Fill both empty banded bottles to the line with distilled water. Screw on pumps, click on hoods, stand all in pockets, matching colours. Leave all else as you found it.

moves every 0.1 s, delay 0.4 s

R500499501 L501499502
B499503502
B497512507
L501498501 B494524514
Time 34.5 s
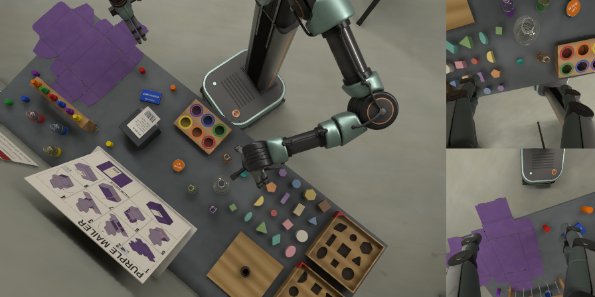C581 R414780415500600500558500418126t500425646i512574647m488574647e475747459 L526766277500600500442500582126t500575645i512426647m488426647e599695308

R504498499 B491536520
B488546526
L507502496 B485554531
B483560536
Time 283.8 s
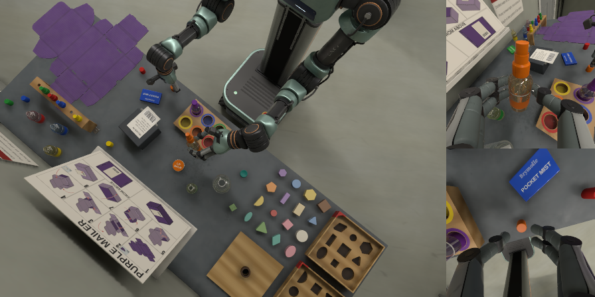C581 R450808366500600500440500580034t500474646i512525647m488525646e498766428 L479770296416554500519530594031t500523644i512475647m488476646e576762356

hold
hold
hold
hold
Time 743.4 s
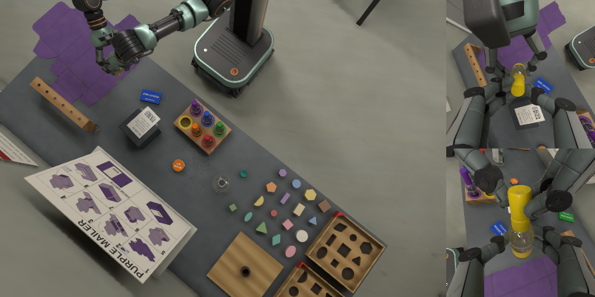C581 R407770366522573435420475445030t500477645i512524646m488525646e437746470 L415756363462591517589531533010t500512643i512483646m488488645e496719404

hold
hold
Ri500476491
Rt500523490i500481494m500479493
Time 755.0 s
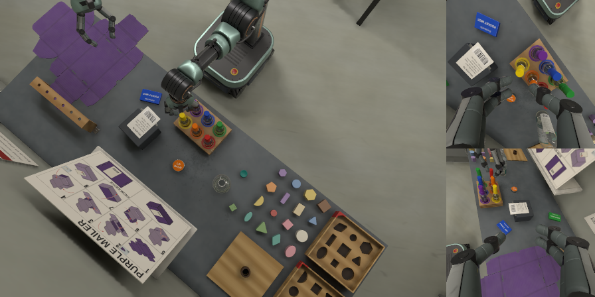C581 R402743380522573435421475445048t500467645i512533646m488532646e430743471 L466771328493600499599507512028t500523645i512478646m488478646e516731392

hold
hold
hold
hold
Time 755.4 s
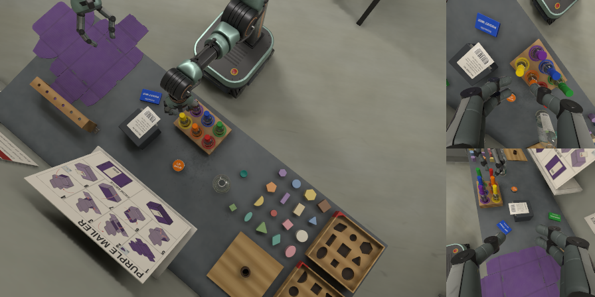C581 R402743380522573435421475445048t500467645i512533646m488532646e430743471 L466771328493600499599507512029t500524645i512477647m488478646e516731392

hold
hold
hold
hold
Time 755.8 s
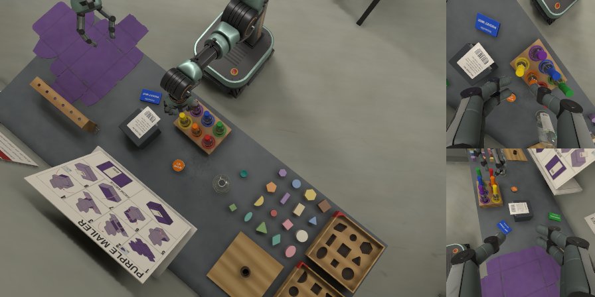C581 R402743380522573435421475445048t500467645i512533646m488532646e430743471 L466771328493600499599507512029t500524645i512477647m488477646e516731392

hold
hold
hold
hold
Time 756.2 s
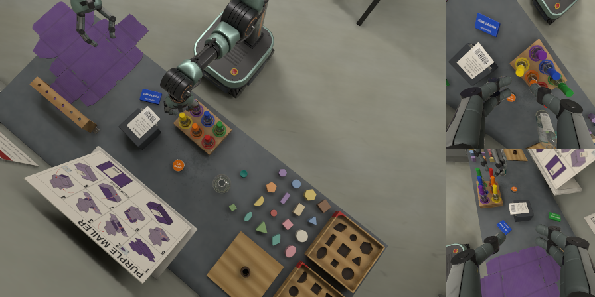C581 R402743380522573435421475445048t500467645i512533646m488532646e430744471 L466771328493600499599507512029t500524645i512477647m488477646e516731392

hold
hold
hold
hold
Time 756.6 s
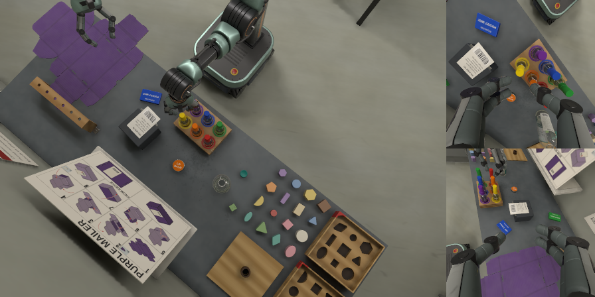C581 R402743380522573435421475445048t500467645i512533646m488532646e430744471 L466771328493600499599507512029t500524645i512477647m488477646e516731392

hold
hold
hold
hold
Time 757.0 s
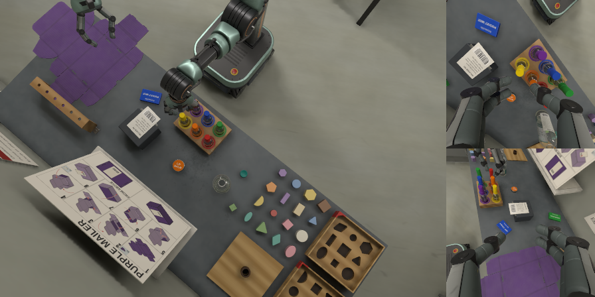C581 R402743380522573435421475445048t500467645i512533646m488532646e430744471 L466771328493600499599507512029t500524645i512477647m488477646e516731392

hold
hold
hold
hold
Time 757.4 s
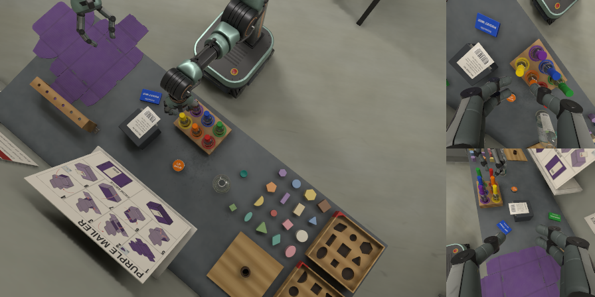C581 R402743380522573435421475445048t500467645i512533646m488532646e430744471 L466771328493600499599507512029t500524645i512477647m488477646e516731392

hold
hold
hold
hold
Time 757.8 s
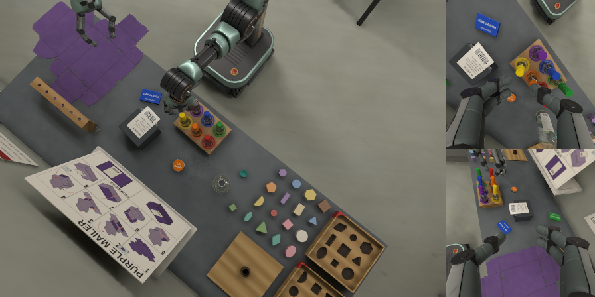C581 R402743380522573435421475445048t500467645i512533646m488532646e430744471 L466771328493600499599507512029t500524645i512477647m488477646e516731392

hold
hold
hold
hold
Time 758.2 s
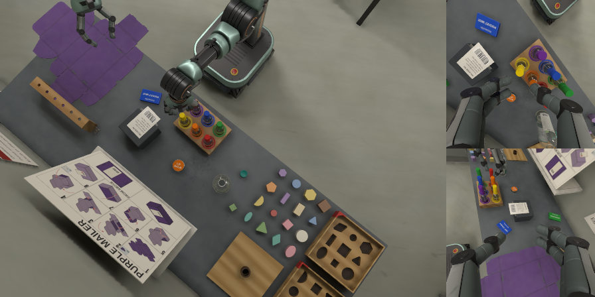C581 R402743380522573435421475445048t500467645i512533646m488532646e430744471 L466771328493600499599507512029t500524645i512477647m488477646e516731392

hold
hold
hold
hold
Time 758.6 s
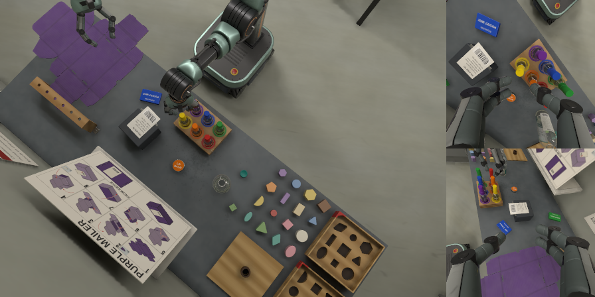C581 R402743380522573435421475445048t500467645i512533646m488532646e430744471 L466771328493600499599507512029t500524645i512477647m488477646e516731392

hold
hold
hold
hold
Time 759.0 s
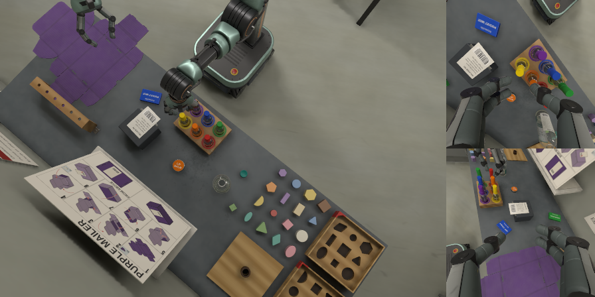C581 R402743380522573435421475445048t500467645i512533646m488532646e430744471 L466771328493600499599507512029t500524645i512477647m488477646e516731392

hold
hold
hold
hold
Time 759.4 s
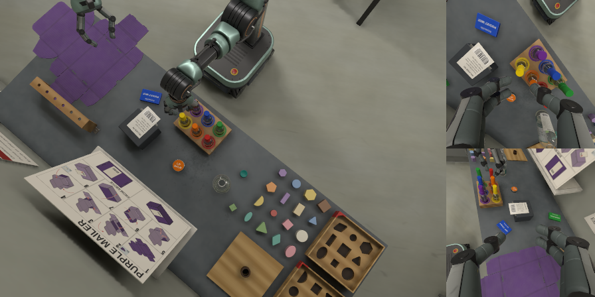C581 R402743380522573435421475445048t500467645i512533646m488532646e430744471 L466771328493600499599507512029t500524645i512477647m488477646e516731392

hold
hold
hold
hold
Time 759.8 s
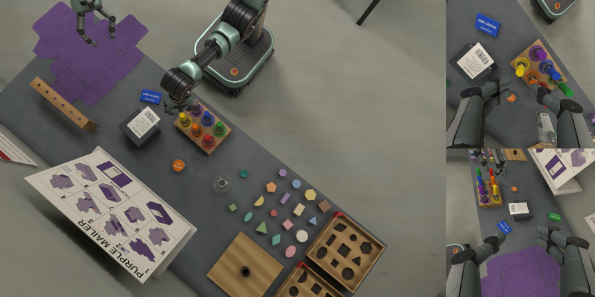C581 R402743380522573435421475445048t500467645i512533646m488532646e430744471 L466771328493600499599507512029t500524645i512477647m488477646e516731392

hold
hold
hold
hold
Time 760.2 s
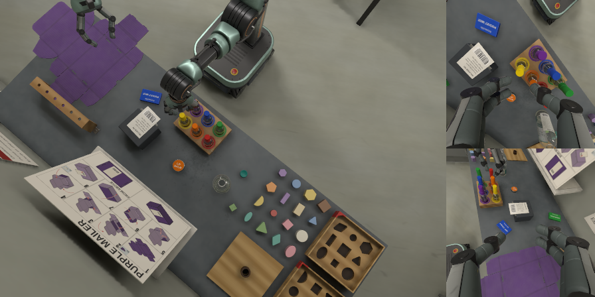C581 R402743380522573435421475445048t500467645i512533646m488532646e430744471 L466771328493600499599507512029t500524645i512477647m488477646e516731392

hold
hold
hold
hold
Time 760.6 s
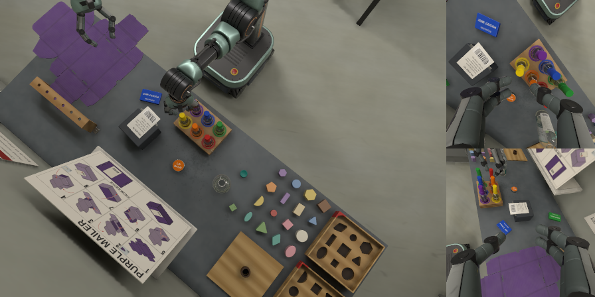C581 R402743380522573435421475445048t500467645i512533646m488532646e430744471 L466771328493600499599507512029t500524645i512477647m488477646e516731392

hold
hold
hold
hold
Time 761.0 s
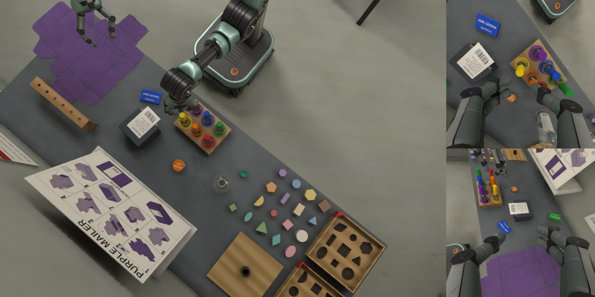C581 R402743380522573435421475445048t500467645i512533646m488532646e430744471 L466771328493600499599507512029t500524645i512477647m488477646e516731392

hold
hold
hold
hold
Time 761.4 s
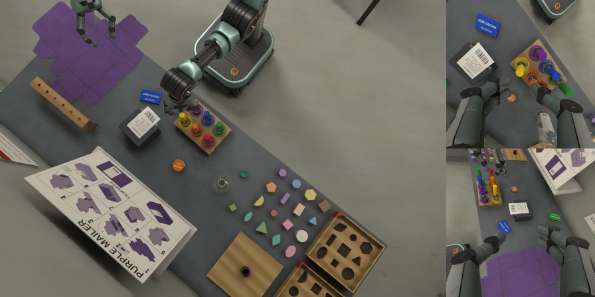C581 R402743380522573435421475445048t500467645i512533646m488532646e430744471 L466771328493600499599507512029t500524645i512477647m488477646e516731392

hold
hold
hold
hold
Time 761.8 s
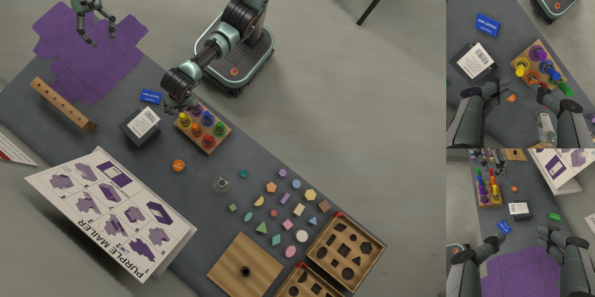C581 R402743380522573435421475445048t500467645i512533646m488532646e430744471 L466771328493600499599507512029t500524645i512477647m488477646e516731392

hold
hold
hold
hold
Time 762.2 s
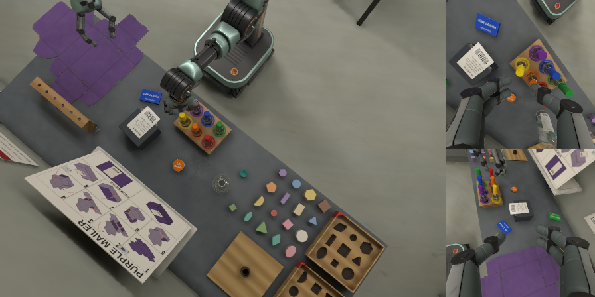C581 R402743380522573435421475445048t500467645i512533646m488532646e430744471 L466771328493600499599507512029t500524645i512477647m488477646e516731392

hold
hold
hold
hold
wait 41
done
